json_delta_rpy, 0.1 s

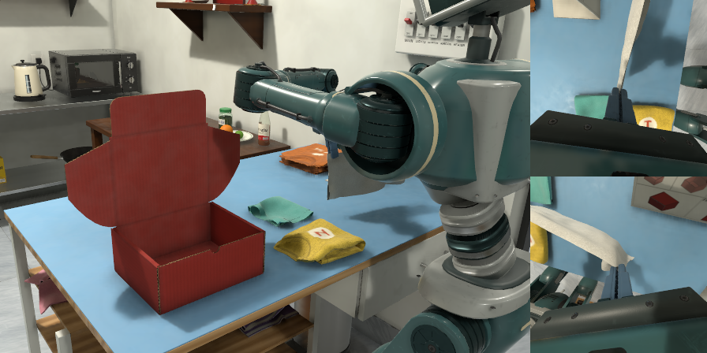R 386 -328 188, 1 18 -98, 44 -88 -16, 2. L 445 -98 187, -1 -27 -96, -98 18 -4, 2. Base. Camera -428 869 570, 72 -60 -33, -63 -78 3

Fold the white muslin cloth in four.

{"right": {"position": {"x": -2.8, "y": 2.5, "z": 0.5}, "rotation": {"roll": -0.5, "pitch": -0.2, "yaw": 0.0}, "grip": 0.00}, "left": {"position": {"x": 3.1, "y": -0.5, "z": 0.0}, "rotation": {"roll": 0.2, "pitch": 0.2, "yaw": -1.5}, "grip": 0.00}}
